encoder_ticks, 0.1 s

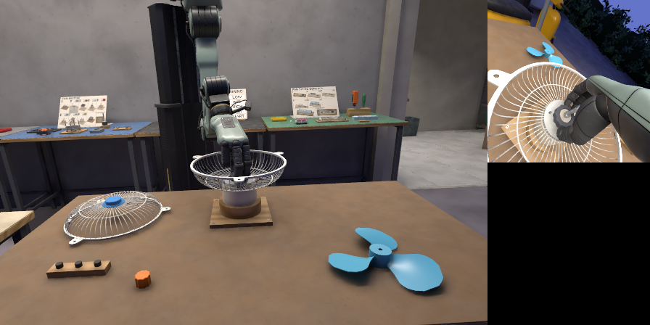R joints 33 1 126 5 -90 -7, 485 -220 128, 0 -1 -100, 91 -42 0, 47, tips 19 23 149, 31 91 150, 7 88 151, -14 48 80. Torso joints 726. Base. Camera 1068 -724 390, -71 64 -29, 68 73 -4
2421,2058,3482,2101,1023,1971,47,19,23,149,31,91,150,7,88,151,-14,48,80,726,0,0,2048

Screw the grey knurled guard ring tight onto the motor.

2420,2058,3482,2107,1020,1968,45,20,22,149,31,91,150,9,81,150,-14,48,80,726,0,0,2048
